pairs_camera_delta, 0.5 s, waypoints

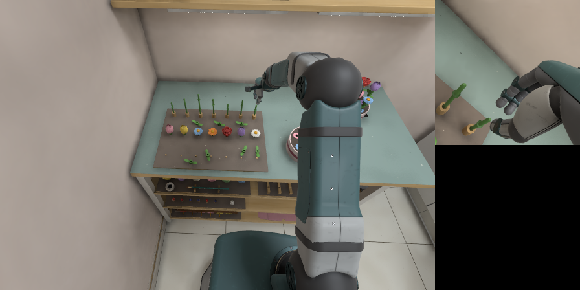R 177 -202 934, 0 57 82, 1 -82 57, 16, tips 15 31 124, 24 62 126, 7 62 125. Camera 790, 0 -57 -82

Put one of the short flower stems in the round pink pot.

position x=+0 y=+41 z=+60 rotation rx=+0.0 ry=+0.2 rz=+0.1 grip=-1 thumb thumb_x=+0 thumb_y=+0 thumb_z=+0 index index_x=+0 index_y=+0 index_z=+0 middle middle_x=+0 middle_y=+1 middle_z=+0
